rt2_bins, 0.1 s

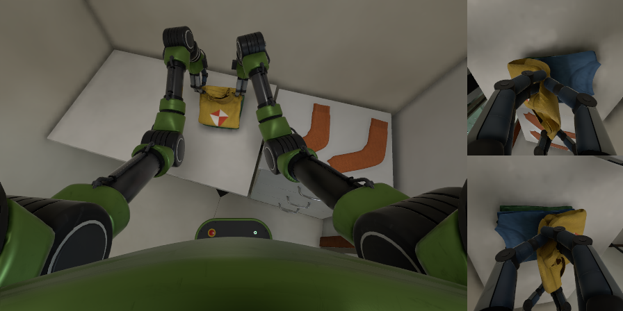R 675 -26 916, -18 13 -98, -98 2 18, 0, tips 0 -4 142, 12 2 143, -12 11 147. L 690 130 917, -21 -6 -97, 92 -36 -18, 0, tips 0 6 142, 12 -6 144, -12 -11 146. Base. Camera 95 0 1572, 40 0 -92, 0 -100 0

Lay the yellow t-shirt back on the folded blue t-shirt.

0 130 128 124 128 128 128 255 128 128 128 128 128 128 128 128 128 131 128 124 128 128 128 255 128 128 128 128 128 128 128 128 128 128 128 128
